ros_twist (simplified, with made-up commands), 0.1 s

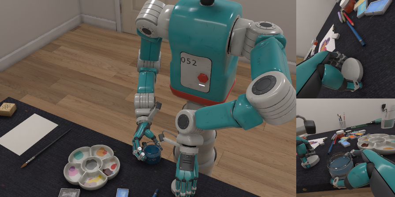R 281 -33 20, 37 83 -42, 92 -39 4, 46, tips 10 4 82, 16 60 83, 4 60 83, -7 26 43, -14 25 39. L 339 78 12, 1 0 -100, -95 -31 -1, 49, tips 10 0 82, 14 -60 83, 3 -58 83, -8 -55 80, -18 -56 72. Camera 805 245 661, -69 -38 -61, -48 88 -1

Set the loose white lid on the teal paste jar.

right_twist: {linear: {x: 0.000, y: 0.000, z: 0.000}, angular: {x: 0.00, y: 0.00, z: 0.00}}
right_gripper: {position: 0.029}
right_thumb: {thumb_x: 0.005, thumb_y: 0.038, thumb_z: -0.014}
right_index: {index_x: -0.003, index_y: -0.031, index_z: -0.005}
right_middle: {middle_x: 0.000, middle_y: -0.020, middle_z: -0.005}
right_ring: {ring_x: 0.000, ring_y: 0.000, ring_z: -0.009}
right_little: {little_x: 0.000, little_y: 0.000, little_z: 0.000}
left_twist: {linear: {x: 0.000, y: 0.000, z: 0.000}, angular: {x: 0.00, y: 0.00, z: 0.00}}
left_gripper: {position: 0.031}
left_thumb: {thumb_x: 0.006, thumb_y: -0.097, thumb_z: -0.023}
left_index: {index_x: 0.000, index_y: 0.053, index_z: -0.007}
left_middle: {middle_x: 0.000, middle_y: 0.029, middle_z: -0.005}
left_ring: {ring_x: 0.000, ring_y: 0.000, ring_z: 0.000}
left_little: {little_x: 0.000, little_y: 0.000, little_z: 0.000}
